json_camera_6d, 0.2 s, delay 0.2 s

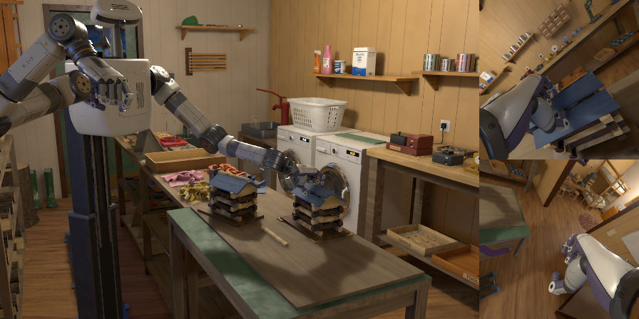R -315 -116 1070, 0 97 24, 90 10 -42, 28, tips 16 17 107, 16 77 108, 6 44 74, -10 40 66, -21 39 59. L 293 121 1688, 37 85 38, -83 48 -28, 19, tips 17 -23 107, 17 -69 108, 6 -45 62, -10 -42 56, -22 -41 51. Base. Camera 685, 0 -97 -23
{"right": {"position": [-0.315, -0.116, 1.070], "rotation": [0.430, -0.214, 0.877, 0.903, 0.098, -0.419], "gripper": 0.028, "thumb": [0.016, 0.017, 0.107], "index": [0.016, 0.077, 0.108], "middle": [0.006, 0.044, 0.074], "ring": [-0.010, 0.040, 0.066], "little": [-0.021, 0.039, 0.059]}, "left": {"position": [0.293, 0.121, 1.688], "rotation": [0.417, 0.215, -0.883, -0.832, 0.481, -0.276], "gripper": 0.019, "thumb": [0.017, -0.023, 0.107], "index": [0.017, -0.069, 0.108], "middle": [0.006, -0.045, 0.062], "ring": [-0.010, -0.042, 0.056], "little": [-0.022, -0.041, 0.051]}, "base": [0.000, 0.000, 0.000]}

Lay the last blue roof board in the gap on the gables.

{"right": {"position": [-0.315, -0.116, 1.070], "rotation": [0.429, -0.216, 0.877, 0.903, 0.098, -0.418], "gripper": 0.028, "thumb": [0.016, 0.017, 0.107], "index": [0.016, 0.077, 0.107], "middle": [0.006, 0.044, 0.073], "ring": [-0.010, 0.040, 0.066], "little": [-0.021, 0.039, 0.059]}, "left": {"position": [0.293, 0.122, 1.688], "rotation": [0.417, 0.214, -0.883, -0.832, 0.481, -0.276], "gripper": 0.017, "thumb": [0.016, -0.023, 0.107], "index": [0.017, -0.068, 0.108], "middle": [0.006, -0.045, 0.062], "ring": [-0.011, -0.042, 0.057], "little": [-0.021, -0.041, 0.051]}, "base": [0.000, 0.000, 0.000]}
